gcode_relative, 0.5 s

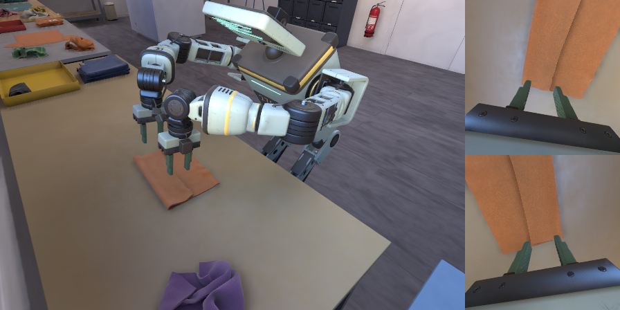R 647 -72 99, 17 0 -99, 99 -1 17, 46. L 650 132 101, 17 -1 -99, -99 -1 -17, 46. Base. Camera 884 720 626, -47 -63 -61, -80 60 0

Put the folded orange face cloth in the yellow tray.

T1 G91 G1 X0.6 Y0.6 Z-0.2 A0.0 B0.7 C-0.1 S45.9
T2 G91 G1 X0.2 Y-0.4 Z0.2 A0.1 B0.9 C-0.1 S45.8
M100 (base) 0.5 0.0 0.0
